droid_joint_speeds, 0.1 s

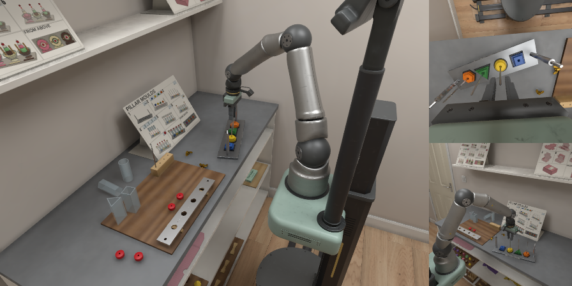R joints 52 24 25 107 -10 50 -23, 455 -258 978, 4 1 -100, 0 100 1, 20. Torso joints 508. Camera -29 874 1671, 38 -73 -57, -90 -43 -5

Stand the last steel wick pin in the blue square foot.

[-0.10, -0.16, 0.05, -0.14, 0.09, 0.29, 0.08, 0.82, 0.000]
